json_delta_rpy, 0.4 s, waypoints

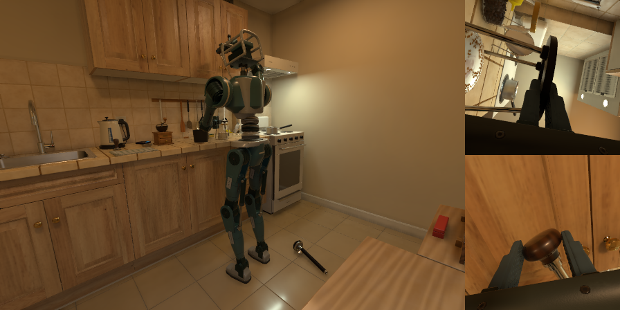R 555 -319 1701, 97 -22 -8, -22 -97 -1, 49. L 543 -280 1078, 32 -95 1, 0 1 100, 8. Base. Camera -859 1092 1152, 66 -72 -20, -74 -67 -3

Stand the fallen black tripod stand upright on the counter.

{"right": {"position": {"x": -0.7, "y": 0.5, "z": 0.8}, "rotation": {"roll": -0.2, "pitch": 0.0, "yaw": 0.0}, "grip": 0.35}, "left": {"position": {"x": 0.1, "y": 0.8, "z": -6.3}, "rotation": {"roll": -0.2, "pitch": -0.1, "yaw": 0.0}, "grip": 0.00}}
